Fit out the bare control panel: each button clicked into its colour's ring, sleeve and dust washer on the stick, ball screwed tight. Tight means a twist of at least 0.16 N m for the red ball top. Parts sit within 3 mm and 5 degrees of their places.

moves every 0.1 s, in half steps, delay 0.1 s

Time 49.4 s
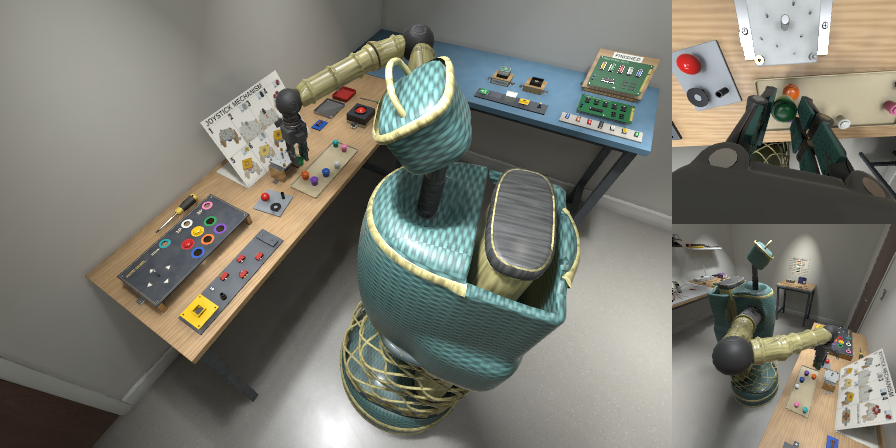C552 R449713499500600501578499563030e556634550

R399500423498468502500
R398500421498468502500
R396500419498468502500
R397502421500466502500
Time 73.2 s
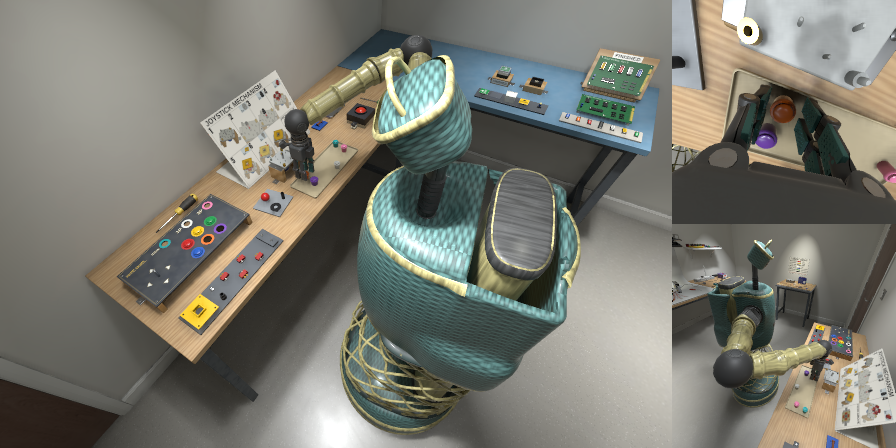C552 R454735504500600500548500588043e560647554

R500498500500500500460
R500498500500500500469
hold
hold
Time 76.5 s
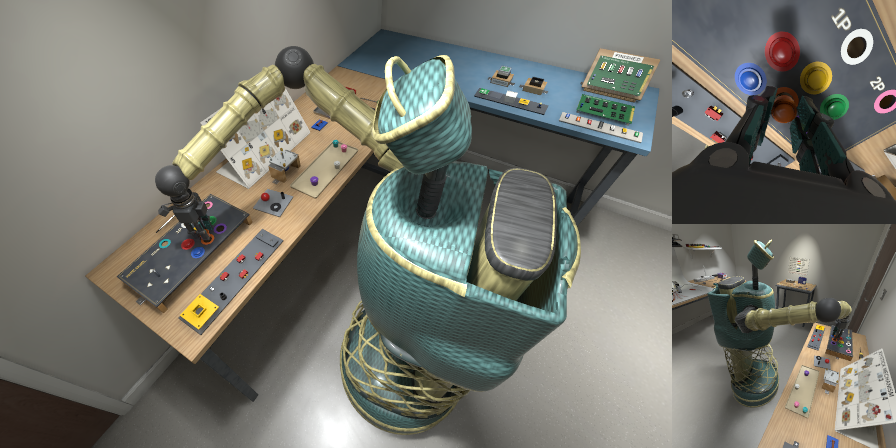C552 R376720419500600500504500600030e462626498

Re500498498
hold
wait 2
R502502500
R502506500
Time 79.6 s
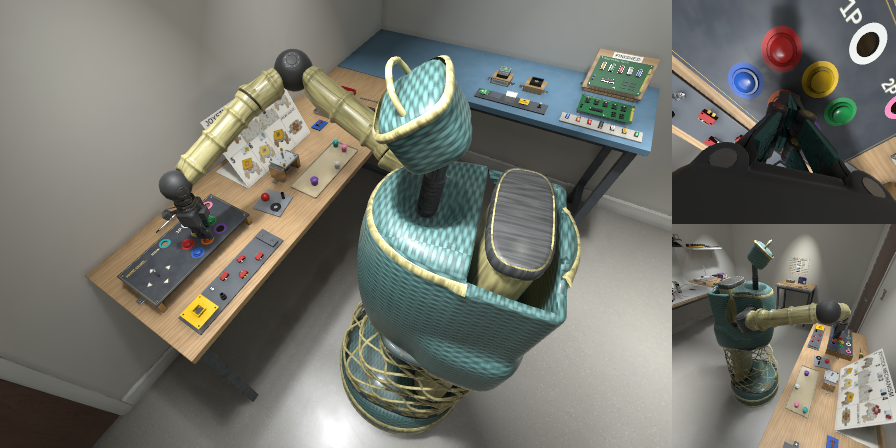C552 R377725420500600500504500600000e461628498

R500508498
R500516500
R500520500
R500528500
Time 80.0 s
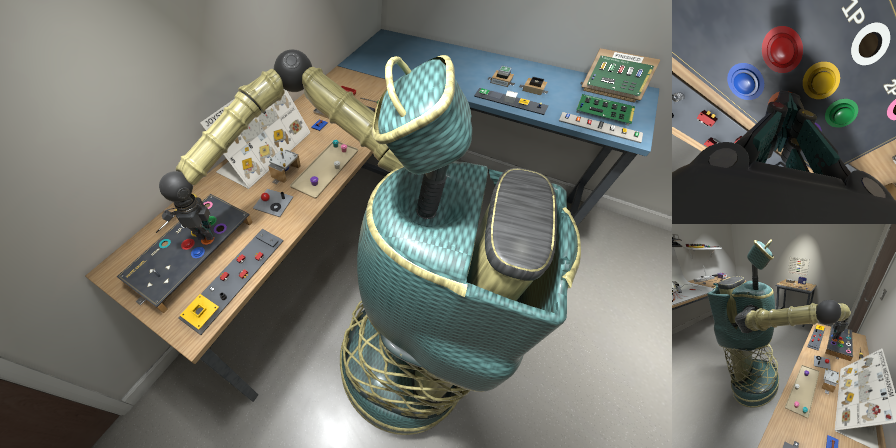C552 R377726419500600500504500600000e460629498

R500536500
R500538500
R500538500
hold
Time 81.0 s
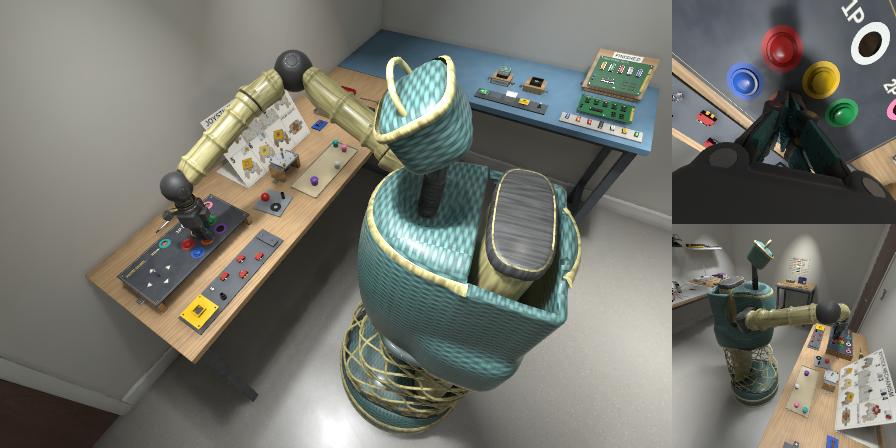C552 R377725420500600500504500600016e461629498

R570458557500510500500e571462559
R589474575498512500500
R591488578500512500500
R593496576500512498500
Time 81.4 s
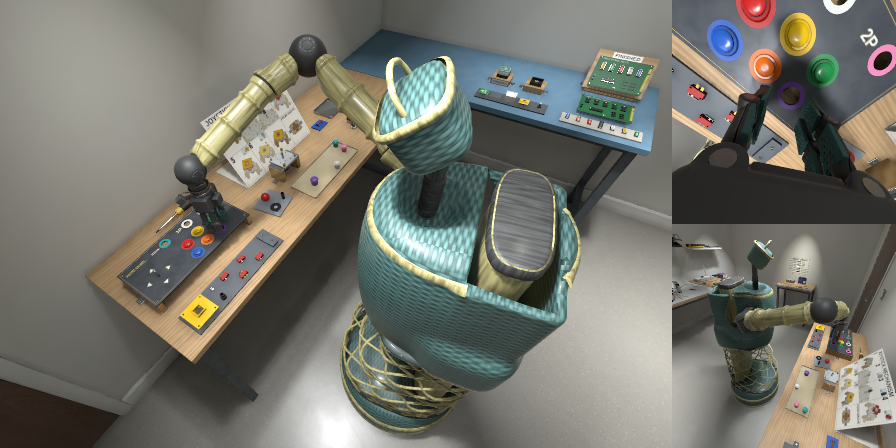C552 R389718431499600500511500599043e474622509

R595496576500512498500
R596498580500512498500
R593500578502512498500
R593500576502512498500
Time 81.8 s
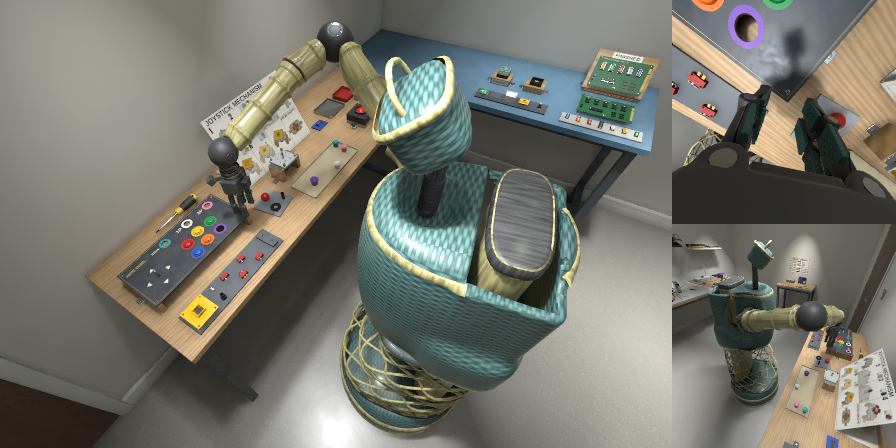C552 R409718448499600499519501598043e494620525

R593498576500512498500
R593500578500512498500
R594500580502512498500
R593500576502512498500
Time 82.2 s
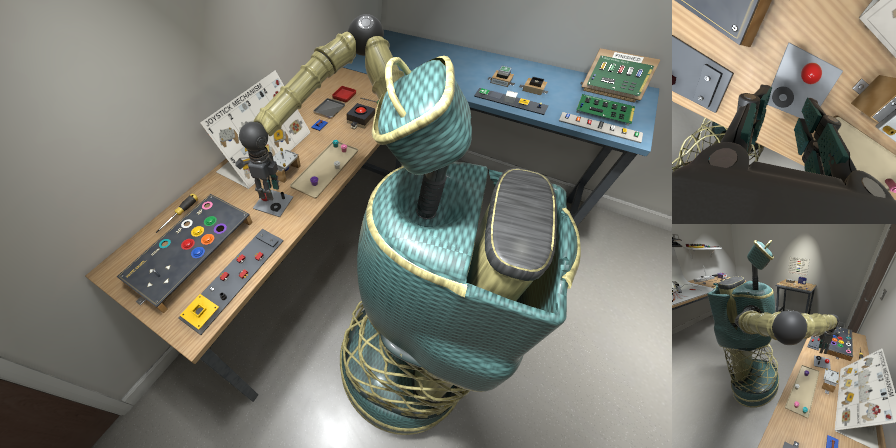C552 R429718465499600499528501596043e519623539

R593502574500512498500
R589506573500512498500
R582508570502512498500
R573510561502510498500
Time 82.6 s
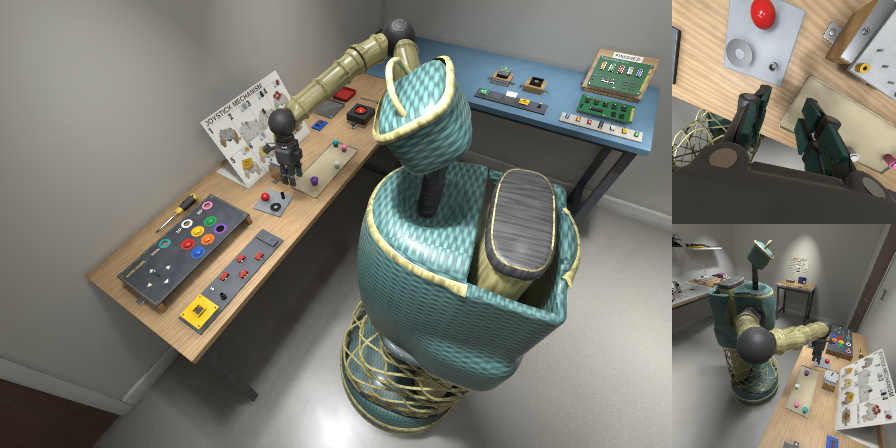C552 R449718482499600499537501593043e546633549

R561512550502508498500
R548520540502506498500
R532524528502504498500
R516524514
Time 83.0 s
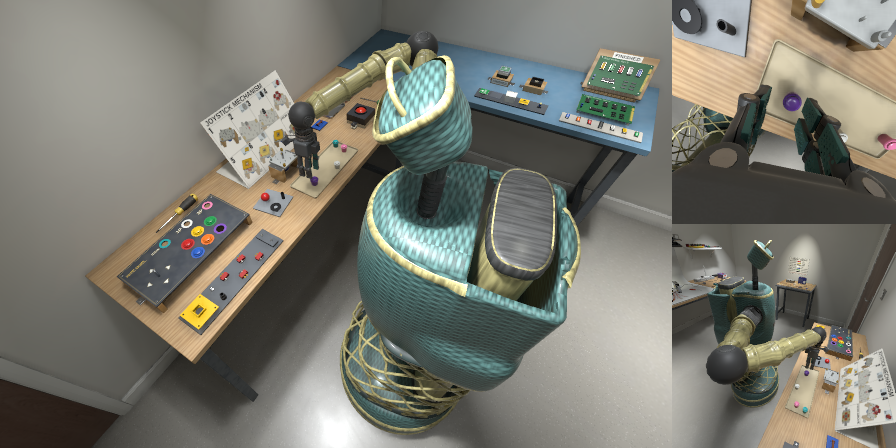C552 R462721494499600499542501591043e566645553

R504520503502502500500
R500512498
R500506500
hold
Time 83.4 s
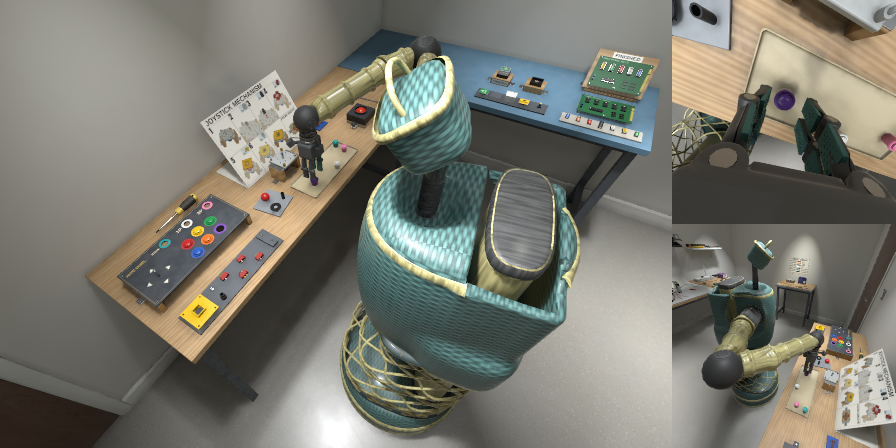C552 R464725496500600500544500590043e568648554

hold
hold
R500512500
R502526502
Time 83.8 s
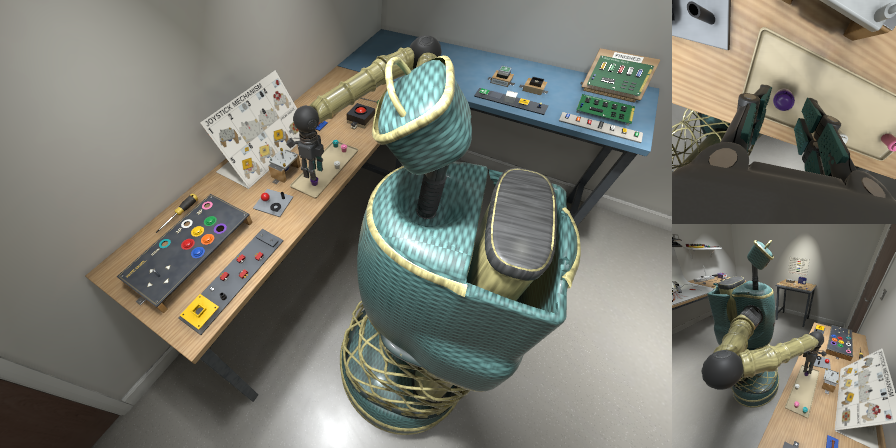C552 R464726496500600500544500590043e568648554

R502536502
R500536502
R500526500
R500514498
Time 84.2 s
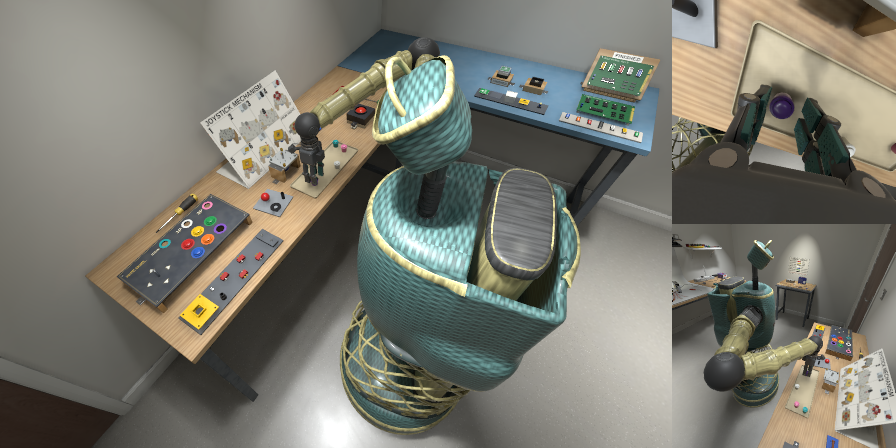C552 R464734497500600500544500590043e567649554

R500504498
hold
R500498500500500500460
R500500498500500500460
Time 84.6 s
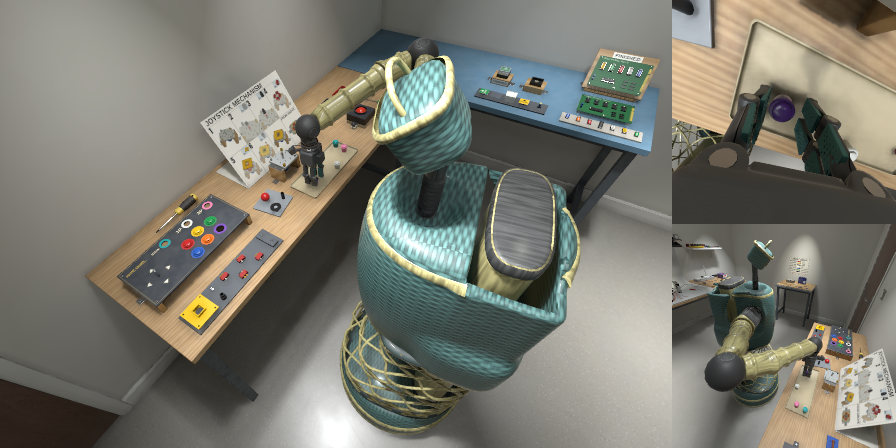C552 R464735496500600500544500590043e567650555

R500500498500500500461
hold
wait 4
R500494500
R500486500
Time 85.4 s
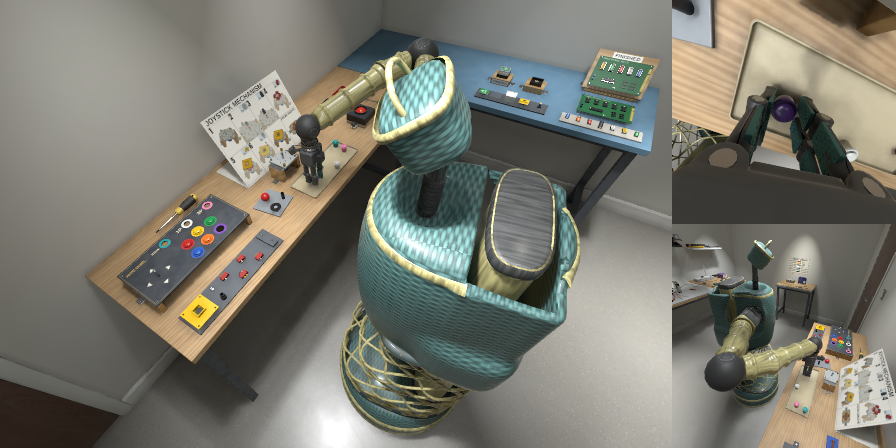C552 R464734496500600500544500590030e567650555

R498462498500498500500
R491438493500496500500
R470424476500494500500
R443426455500490500500
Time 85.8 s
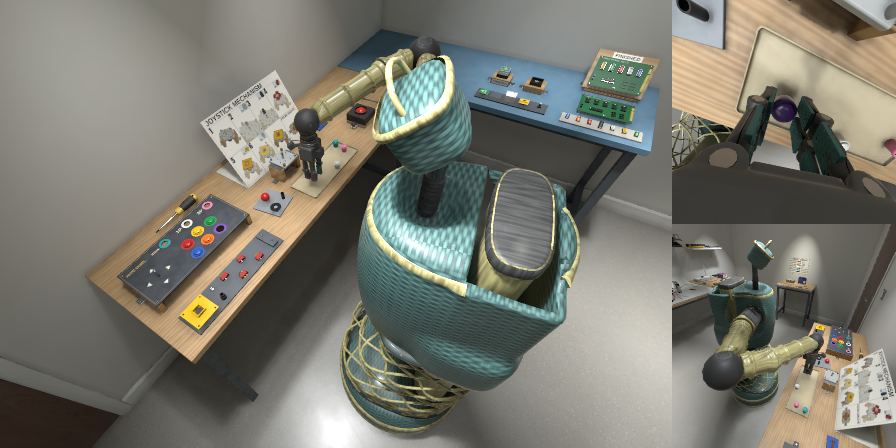C552 R464727496499600500542500591030e568648554

R421444436500486498500
R409464427500486498500
R405480424500488500500
R403488422498488502500
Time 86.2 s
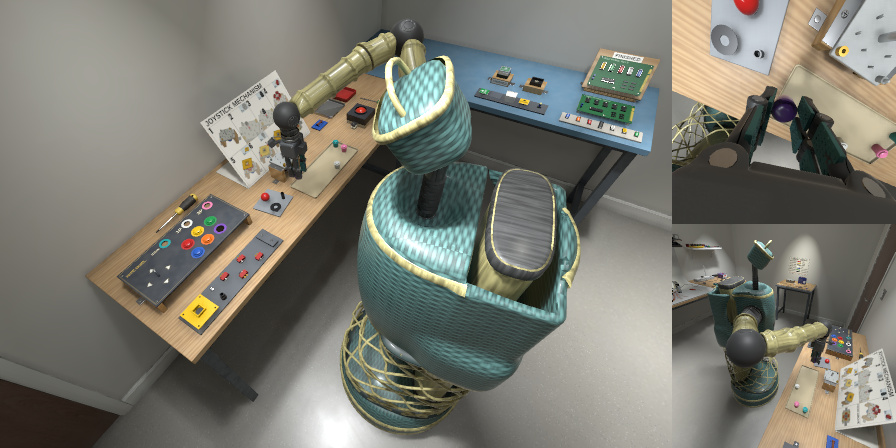C552 R448714483501600500534499594030e547630548

R401494423498486502500
R401498423498486502500
R400502421500486502500
R400502421500486502500
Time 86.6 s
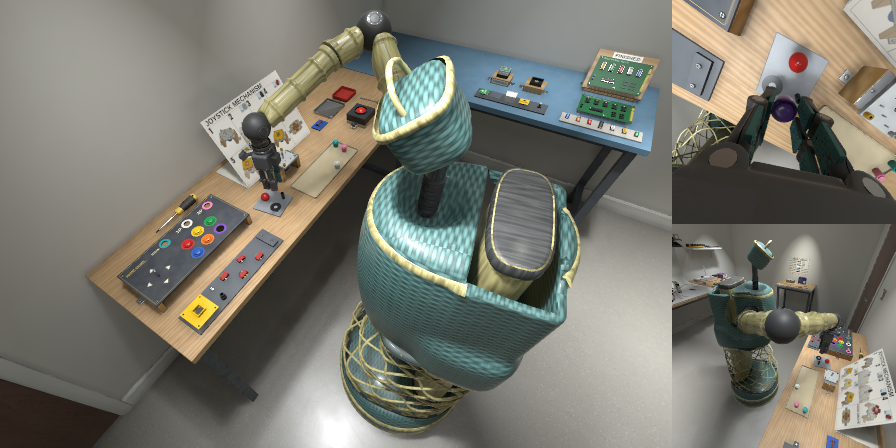C552 R427713466501600500525500597030e519620537

R401502423498488502500
R403502426498488502500
R407504428500488502500
R412506431500488502500
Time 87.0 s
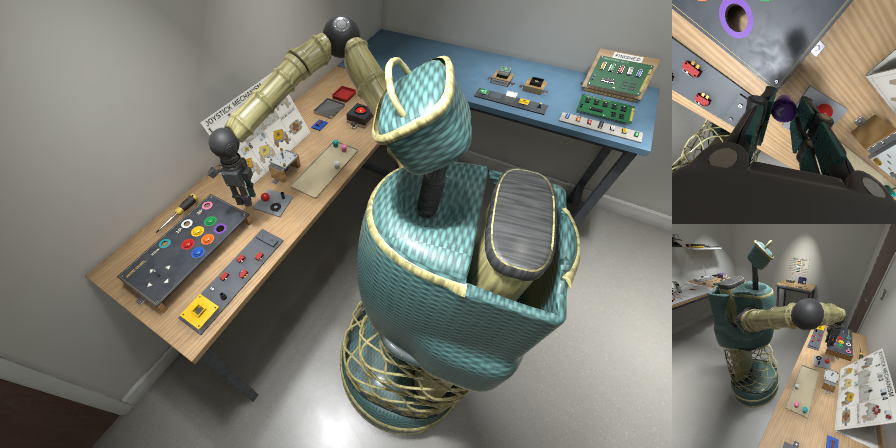C552 R406713449501600500515500599030e494617523

R421510440500490502500
R433514449498490502500
R449520463498492502500
R464522475500496502500
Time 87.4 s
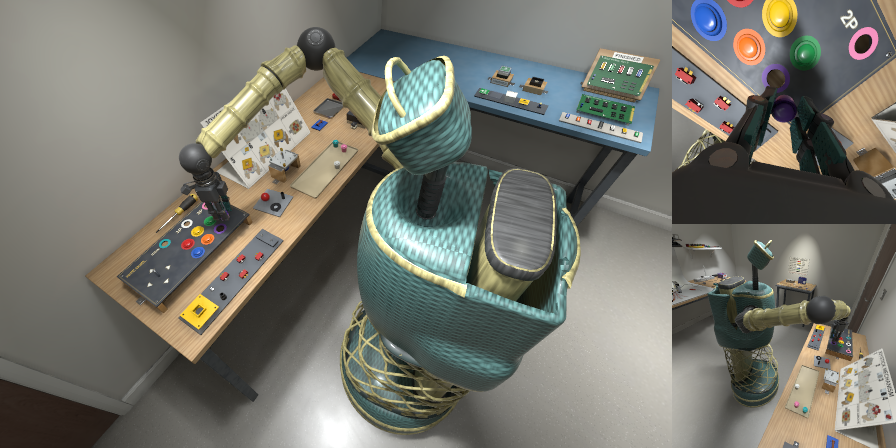C552 R390715434501600500506500600030e476620510

R482522488500498502500
R496520497
R500514502
hold
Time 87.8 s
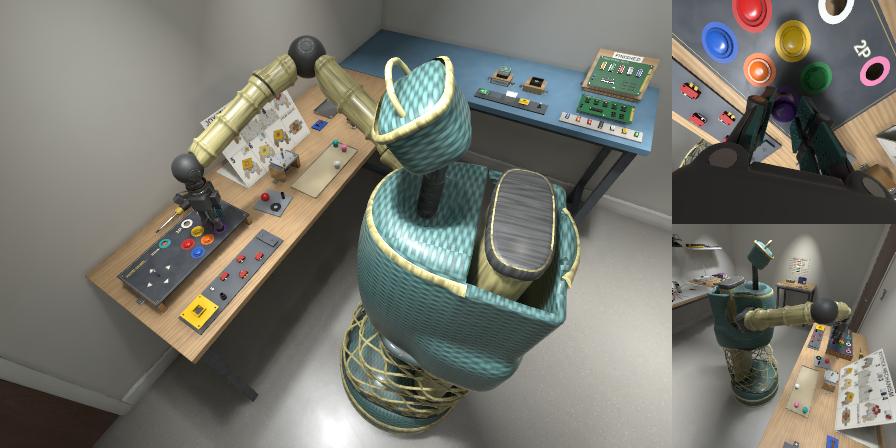C552 R385719431500600500504500600030e471623507

R500502500
hold
hold
hold
R500500500
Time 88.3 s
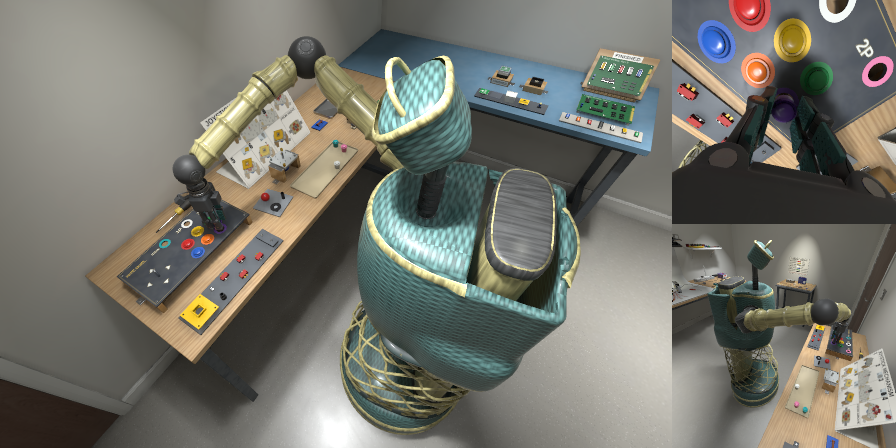C552 R385721431500600500504500600030e471624507

R500504500
R500506500
R500510500
R502510500
R502510500
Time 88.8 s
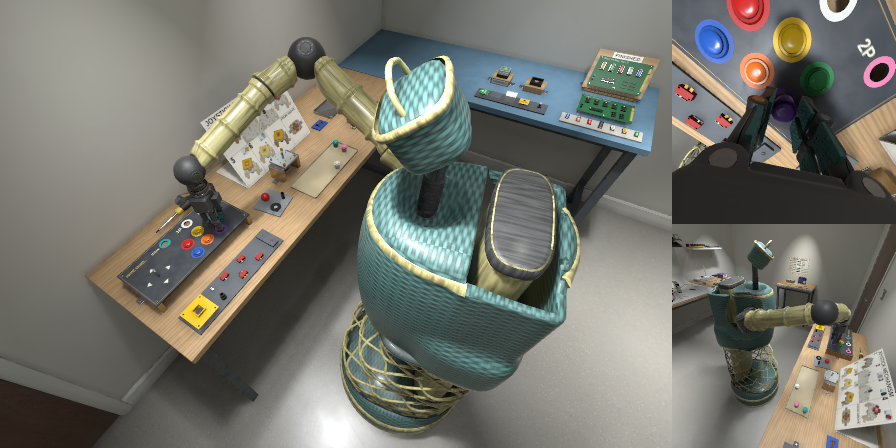C552 R385722431500600500504500600030e470625507

R500510500
R500512498
R500514500
R500512500
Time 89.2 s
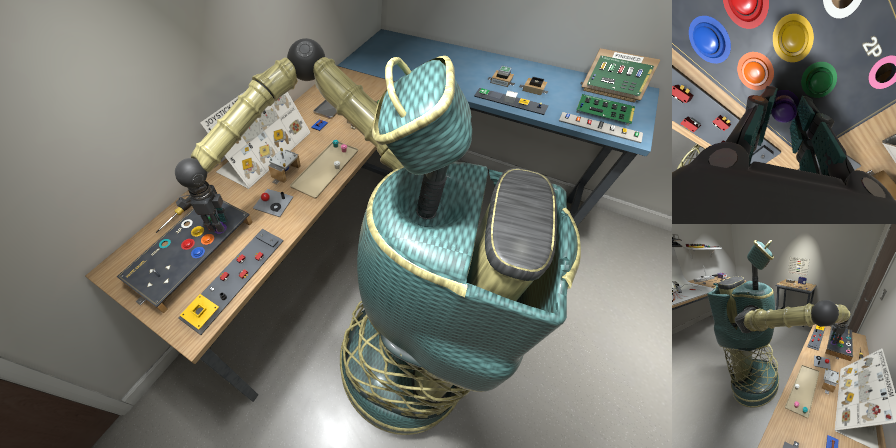C552 R385724431500600500504500600030e470626507

R500510500
R500512500
R500510500
hold
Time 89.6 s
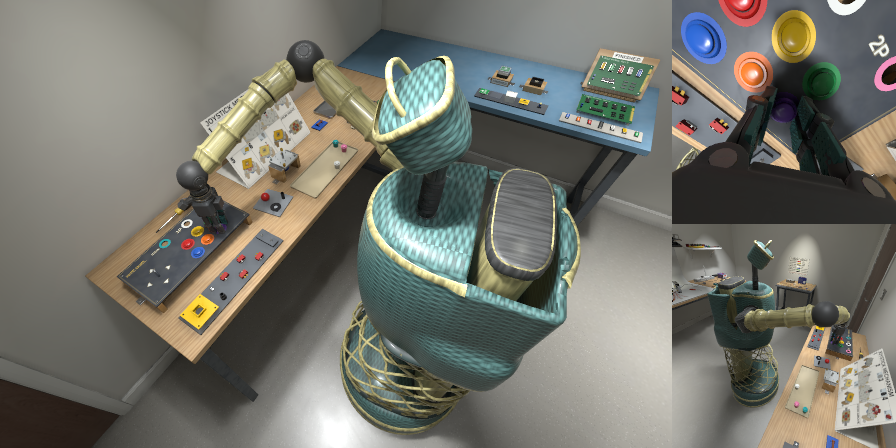C552 R385727431500600500504500600030e469627507

hold
hold
R500500500500500500510
R500500500500500500506
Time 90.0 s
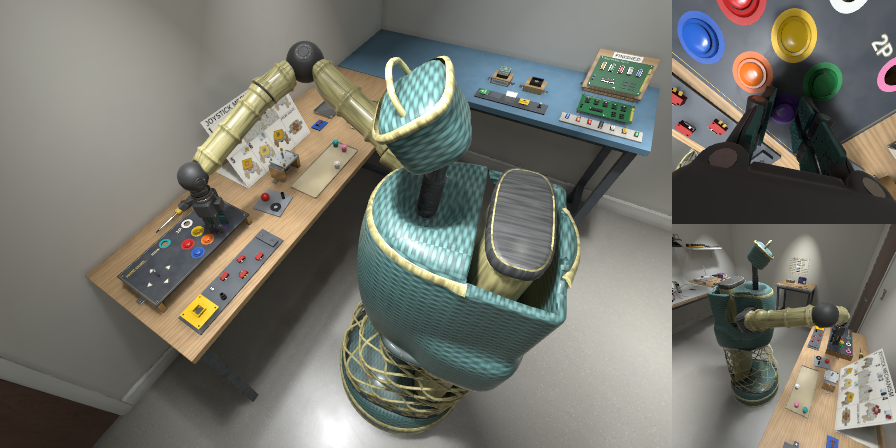C552 R385727431500600500504500600030e469627507

hold
hold
R500494498
R500484498
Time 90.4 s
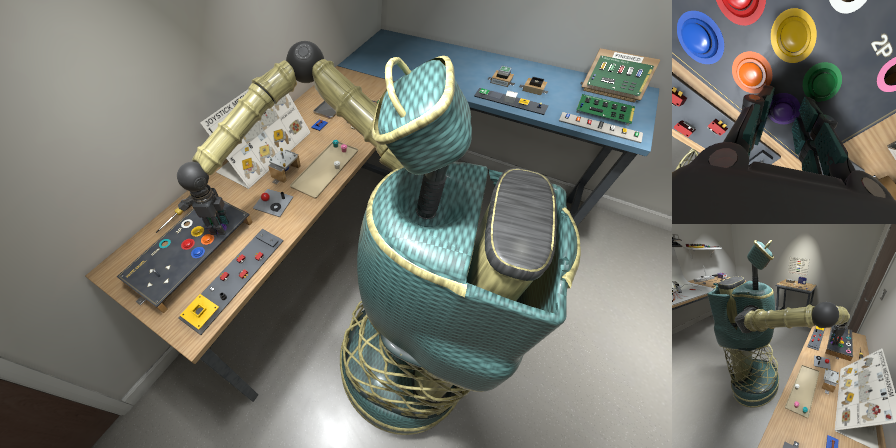C552 R385727431500600500504500600036e469627507

R500482500500500500464
hold
R500498500
hold
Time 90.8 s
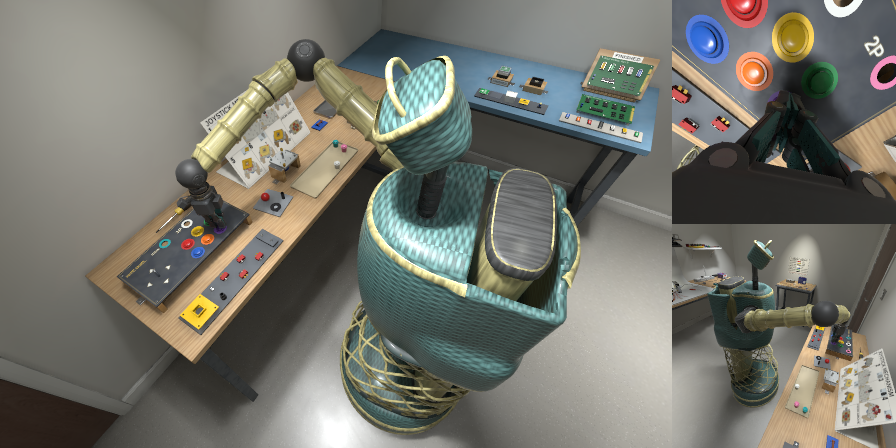C552 R385725431500600500504500600000e470626507

R500502498
R502510498
R500518500
R500520500
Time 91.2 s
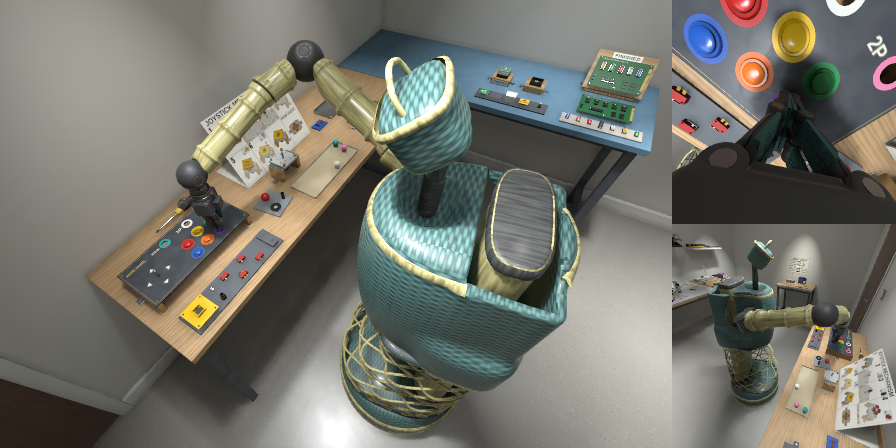C552 R385726431500600500504500600000e469627507

R500530500
R500536500
R500538500
hold
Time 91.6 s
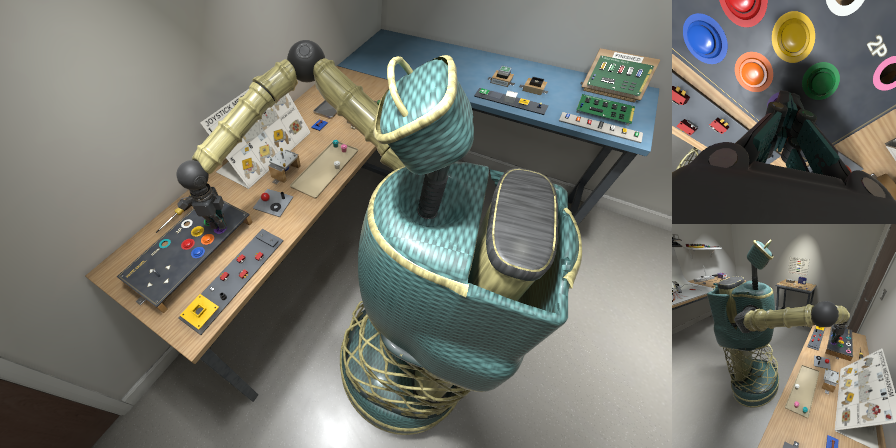C552 R385726431499600500504500600000e469627507

hold
R500532500
R500524500500500498531
R502498502
R507470507500502500500e517476504
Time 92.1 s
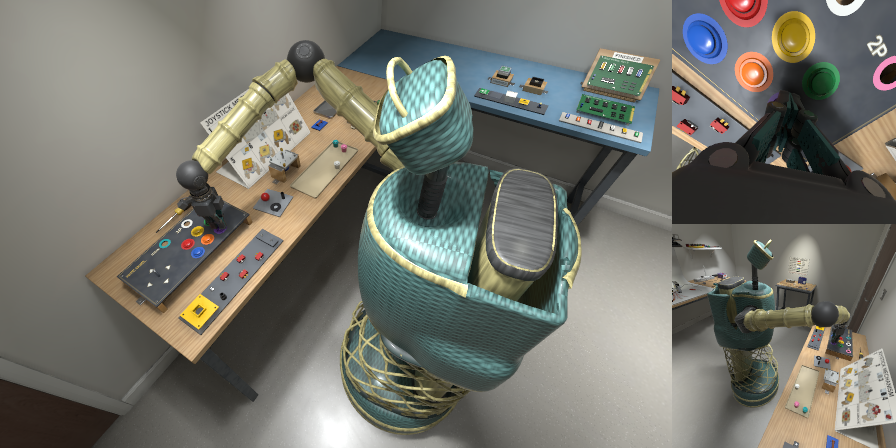C552 R385726431500600500504500600007e469627507

R529448534500508500500
R555440565500512500500
R574460587500514500500
R580478596500516500500
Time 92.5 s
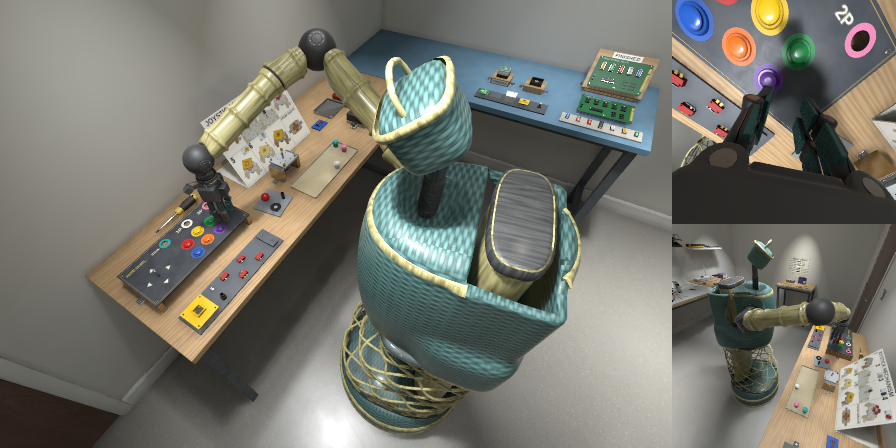C552 R393716441500600500511500599037e478621513

R580490596500516500500
R581494594500516498500
R581498594500516498500
R582500596502516498500e608508556
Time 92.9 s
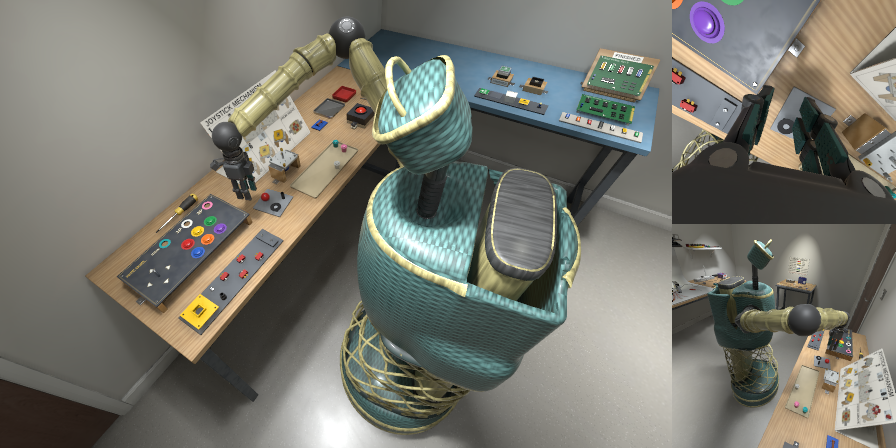C552 R410714462499600499523501597037e501621529

R582500596502516498500
R582498596502516498500
R582500596502516498500
R582502598502516498500
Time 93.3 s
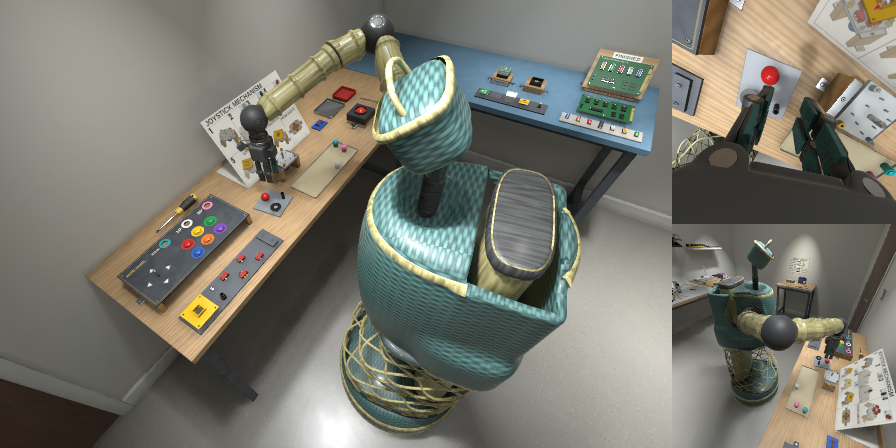C552 R427714483499600500534500594037e525624541

R580500596500516500500
R579498594500516500500
R582500596502516498500
R580500596502514498500
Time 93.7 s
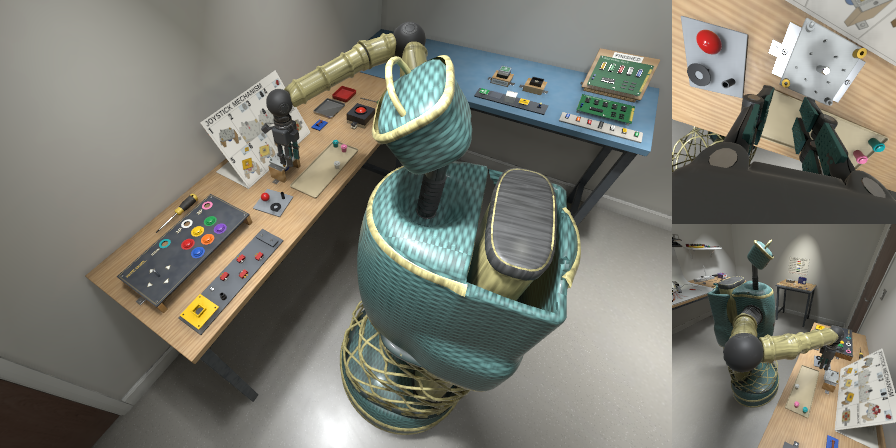C552 R445714504499600499545501589037e552635550

R578500596502516498500
R580502598502516498500
R580502596502516498500
R579504594502516498500
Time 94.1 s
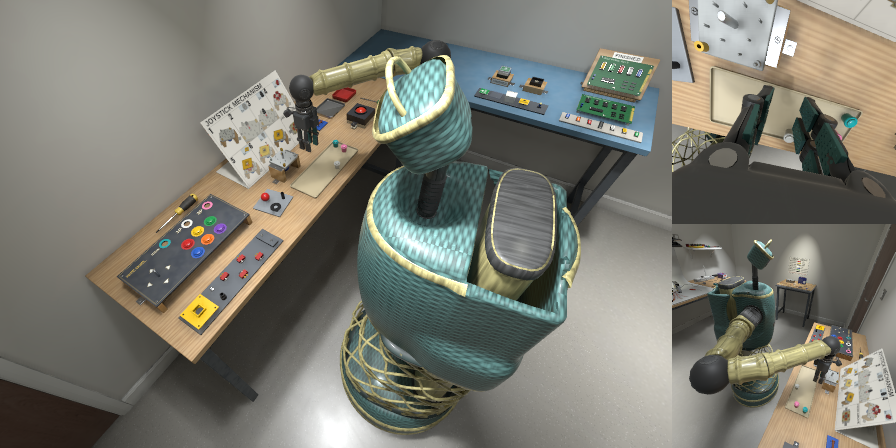C552 R462714526499600499555501583037e577652554

R575508593502514498500
R570514585504514497500
R563520576504514497500
R551524564502512498500
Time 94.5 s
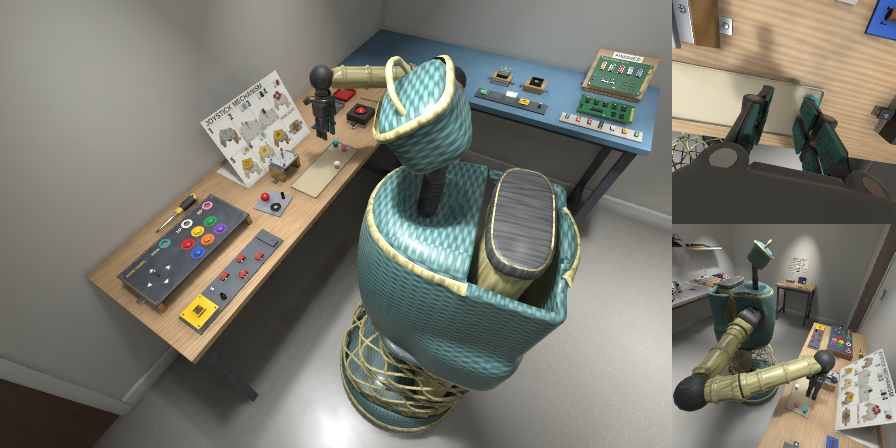C552 R478716545499600499564501577037e596675553

R538530545502508498500
R524534527502506500500
R510530513
R503522504
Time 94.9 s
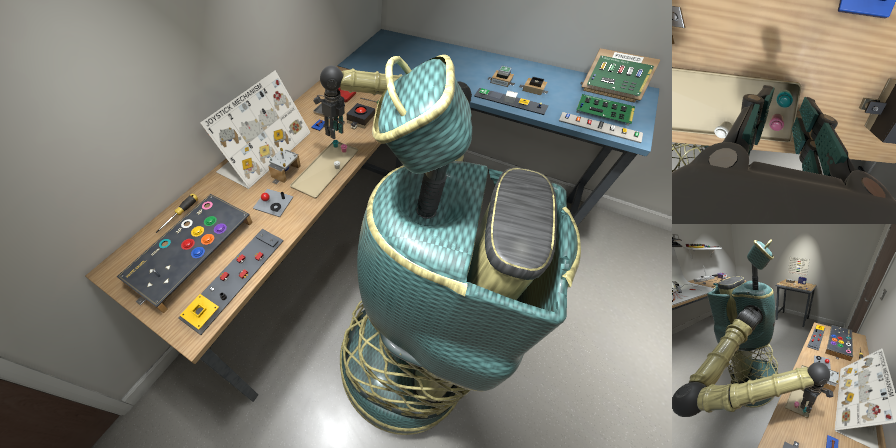C552 R485723554499600499568501573037e604689550

R500512498
hold
hold
hold
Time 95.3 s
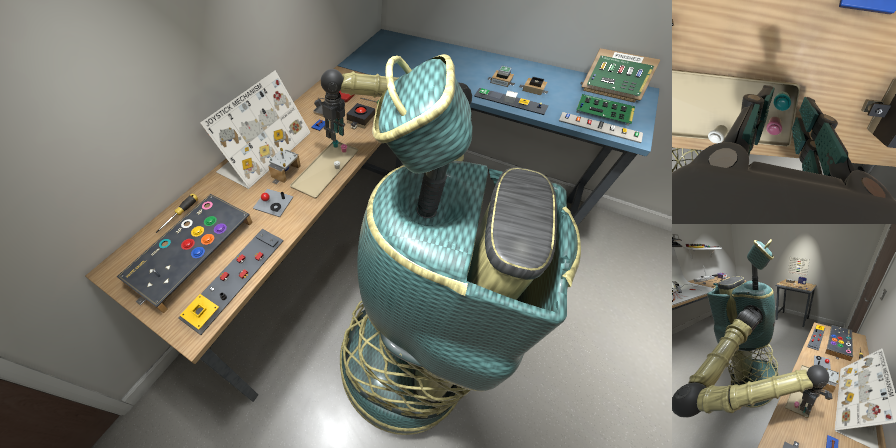C552 R485726554500600500568500573037e604690549

hold
hold
R500514498
R499526496
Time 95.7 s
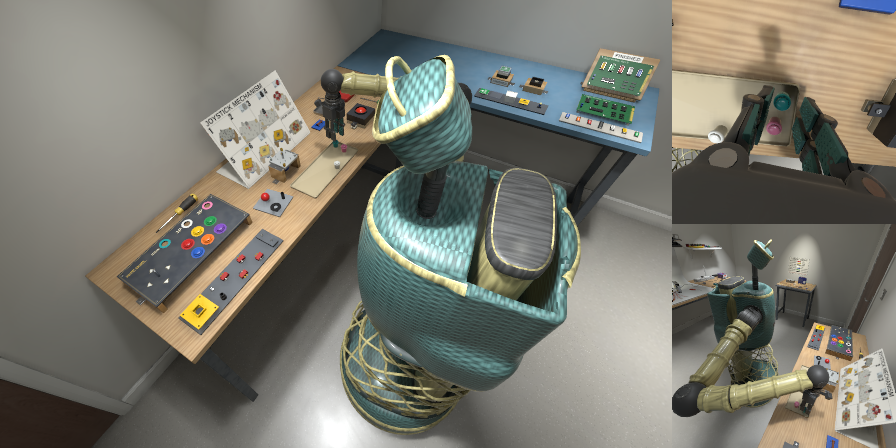C552 R485726554500600500568500573037e604690549

R499534496
R500536498
R500526500
R500512500
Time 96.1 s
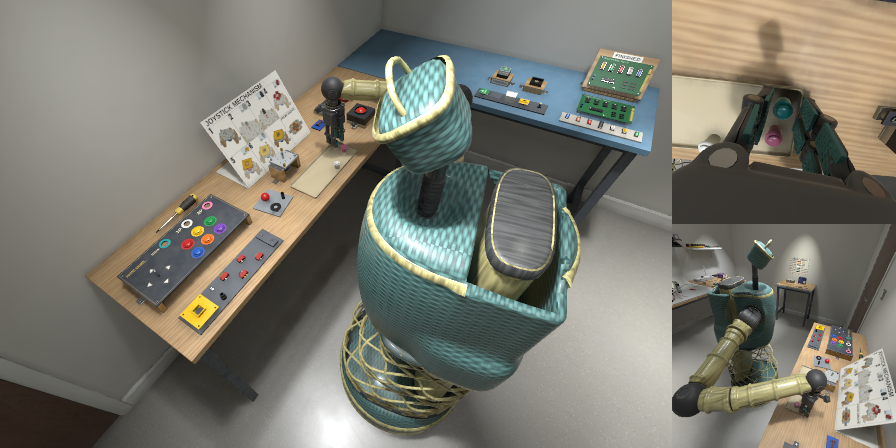C552 R485734554500600500568500573037e605691549

R500504498
hold
hold
R500498498500500500463
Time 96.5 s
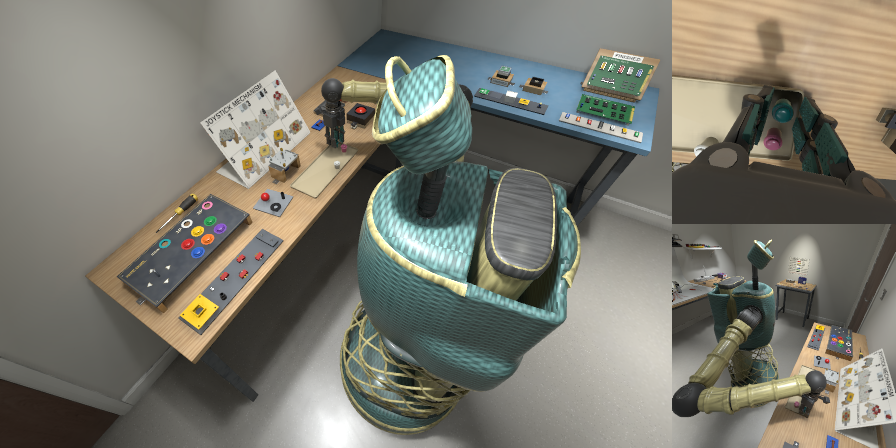C552 R485735554500600500568500573037e605692549

hold
hold
hold
hold
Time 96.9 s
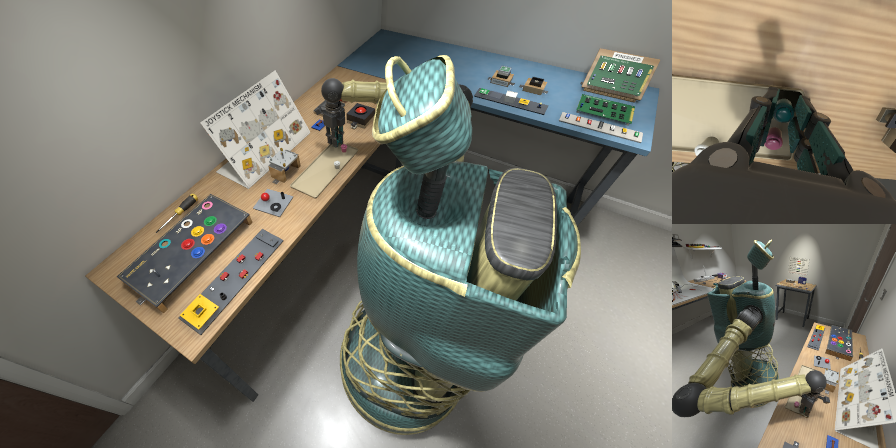C552 R485735554500600500568500573024e605692549

hold
R500492500
R500484500
R500462498
R497436496500498500500
R486412486500494500500
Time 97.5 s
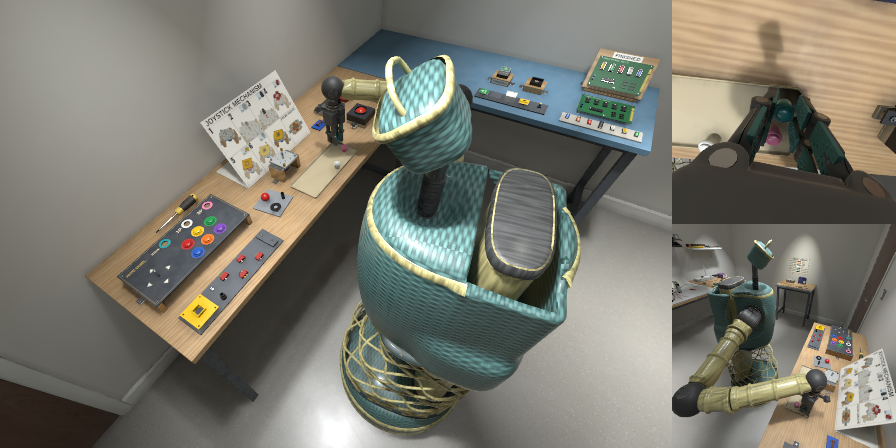C552 R485731554500600500568500573024e605691549

R470398474500490498500
R449404452502488498500
R431422435500488498500
R419444420500488500500
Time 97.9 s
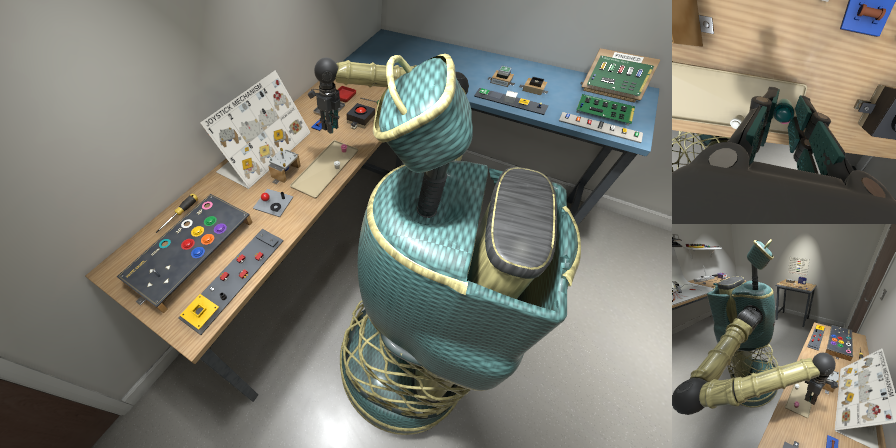C552 R479711548500600500563500577024e597677552

R412464415500488502500
R409480411498490502500
R407490412498488500500
R408500416498488500500e396418490
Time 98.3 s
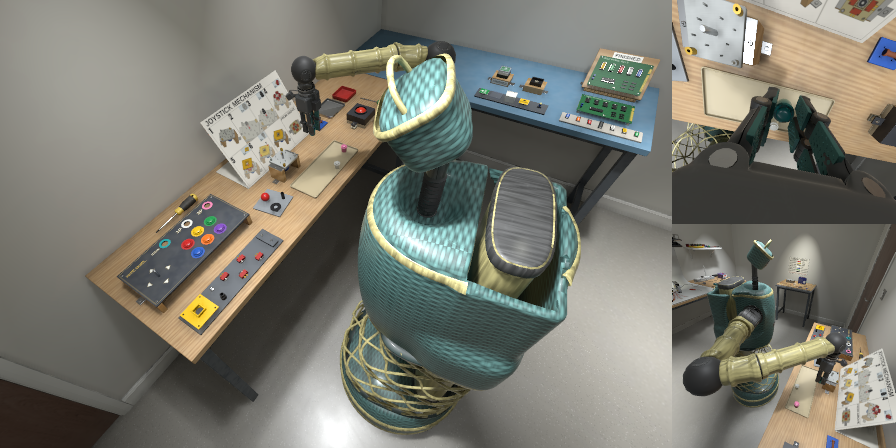C552 R461702530500600501557499582024e579650553

R408502418498488502500e393430486
R408504418498488502500
R408500414498490502500
R407500412498490502500
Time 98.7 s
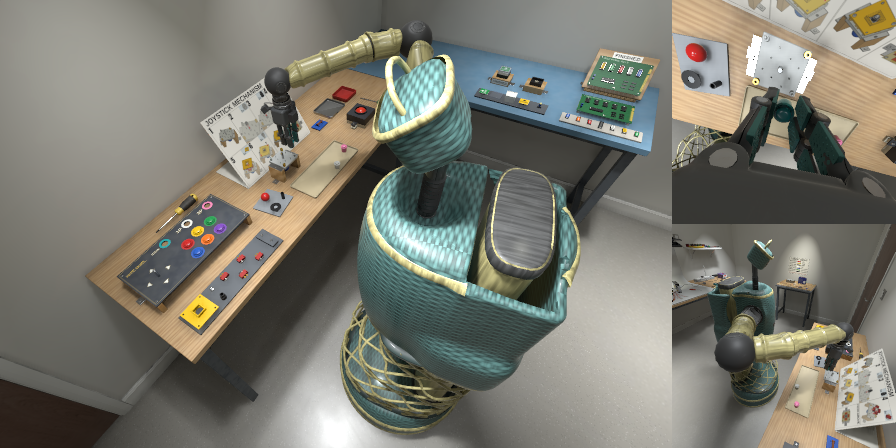C552 R441702512501600501549499587024e554632549

R408500414498488502500
R406500416498488502500
R406502414498488502500
R406500414500488502500
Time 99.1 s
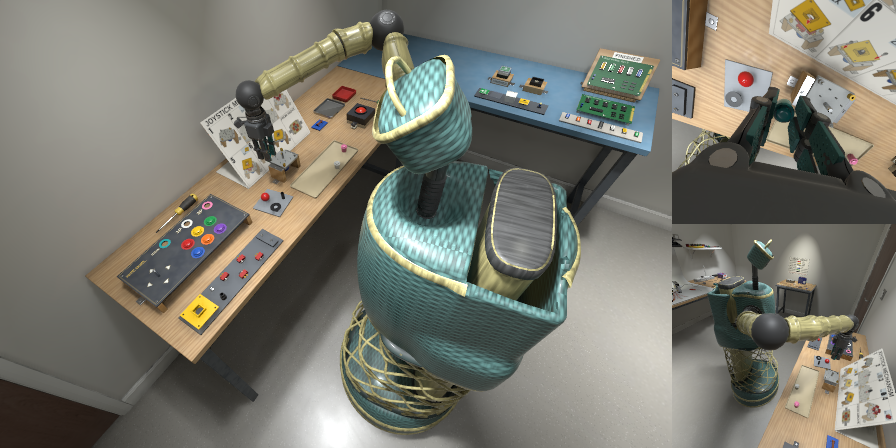C552 R421702493501600500541499591024e529621541

R406500414500488502500
R406500414498488502500
R406502416498488502500
R406502416500488502500
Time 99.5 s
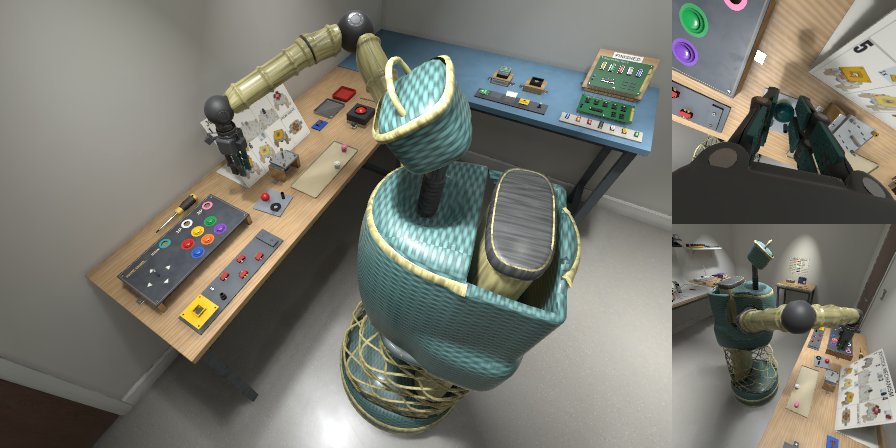C552 R401702473501600500533499595024e504617529

R406500416500490502500
R406500414498490502500
R406500416498488502500
R406502418501488504500e411512421
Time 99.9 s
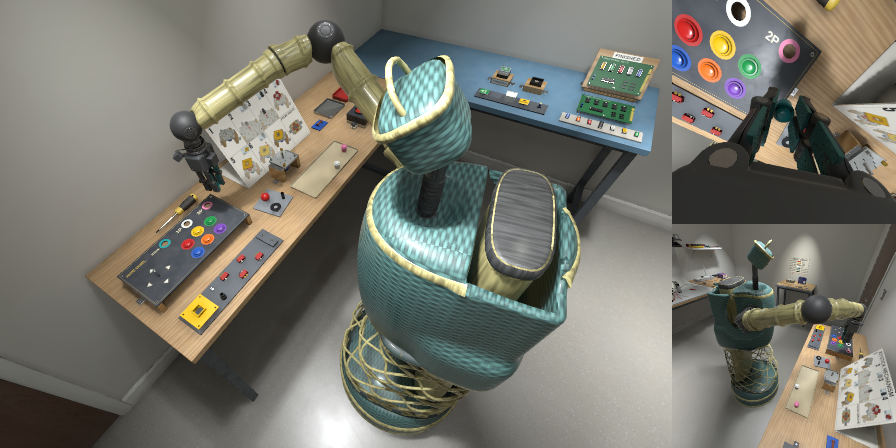C552 R381702454501600500524500597024e482617514

R404504416500488502500e412516415
R406506414500488502500e416524415
R406512418500488502500e420532414
R411522423501490504500e424538415
